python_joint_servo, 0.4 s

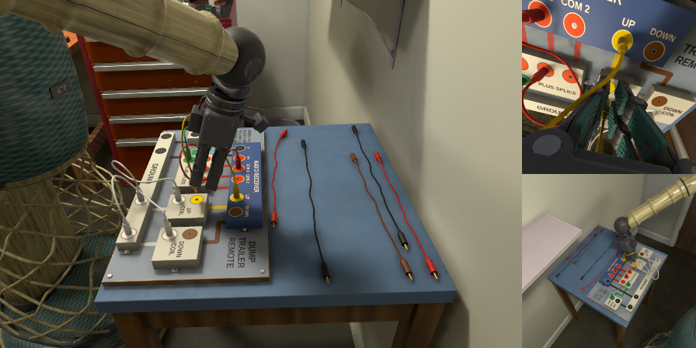R joints 128 35 45 114 127 74 41, 604 -163 88, -31 -7 -95, 24 -97 0, 10. Torso joints 513. Camera 850 -689 493, -21 79 -58, 97 23 -3
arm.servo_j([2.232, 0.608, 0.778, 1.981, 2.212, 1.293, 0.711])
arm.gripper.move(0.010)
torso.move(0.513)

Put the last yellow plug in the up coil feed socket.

arm.servo_j([2.226, 0.604, 0.775, 1.979, 2.210, 1.289, 0.714])
arm.gripper.move(0.000)
